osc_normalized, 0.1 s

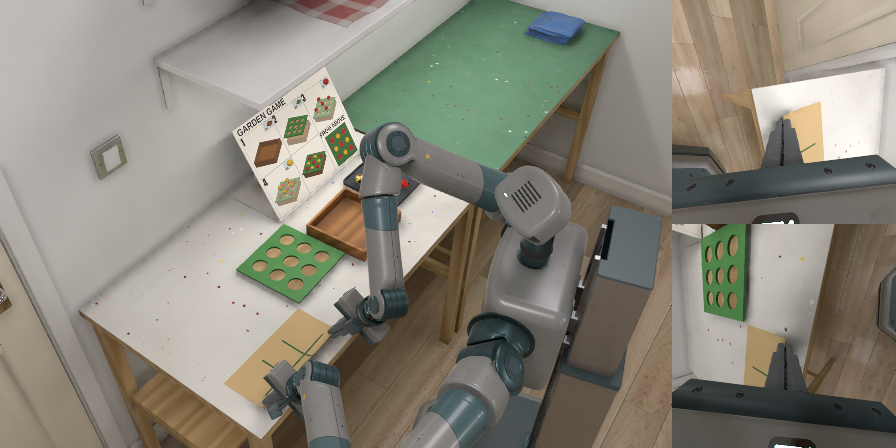R 460 119 25, 56 -13 -82, -80 19 -57, 2. L 519 355 24, 55 -13 -82, 80 -19 57, 2. Base. Camera 26 1073 1390, 29 -66 -69, -92 -39 -2

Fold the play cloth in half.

[0.000, 0.000, 0.000, 0.000, 0.000, 0.000, 0.92, 0.000, 0.000, 0.000, 0.000, 0.000, 0.000, 0.92, 0.000, 0.000, 0.000]
